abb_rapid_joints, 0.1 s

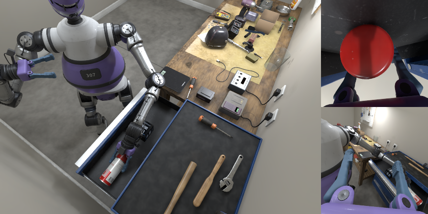R joints 44 34 -10 128 -59 70 -20, 327 -97 1246, -15 99 -7, 99 15 -1, 100. L joints 60 23 -60 63 71 -44 -18, 712 100 886, 53 -53 -67, 71 70 0, 66. Torso joints 240. Camera 967 232 1816, -51 15 -85, 21 98 4
T_ROB_R: MoveAbsJ [43.8,34.0,-10.1,127.6,-59.1,69.8,-20.0], vmax, fine, tool0;
T_ROB_R: g_MoveTo 100.0;
T_ROB_L: MoveAbsJ [59.8,22.6,-60.5,63.2,71.0,-44.3,-17.7], vmax, fine, tool0;
T_ROB_L: g_MoveTo 66.2;
Set_torso [240.4];

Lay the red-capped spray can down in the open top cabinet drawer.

T_ROB_L: MoveAbsJ [59.9,22.5,-60.8,63.3,70.1,-44.5,-16.4], vmax, fine, tool0;
T_ROB_L: g_MoveTo 100.0;
